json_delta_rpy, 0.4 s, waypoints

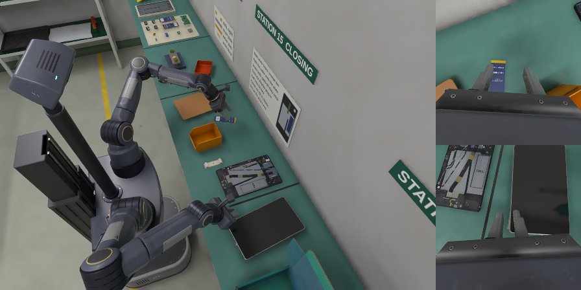R 432 -295 909, 61 16 -78, 26 -97 0, 18. L 608 239 876, 50 -27 -82, -47 -88 0, 56. Base. Camera 248 -677 1897, 19 58 -80, 95 -32 -1

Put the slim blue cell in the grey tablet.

{"right": {"position": {"x": 0.2, "y": 0.1, "z": -0.1}, "rotation": {"roll": 0.1, "pitch": 0.0, "yaw": 0.0}}, "left": {"position": {"x": -5.4, "y": 29.2, "z": -23.4}, "rotation": {"roll": 0.5, "pitch": -0.1, "yaw": 2.0}}, "base": {"forward": -0.1, "left": 0.1, "turn_left": 0.0}}
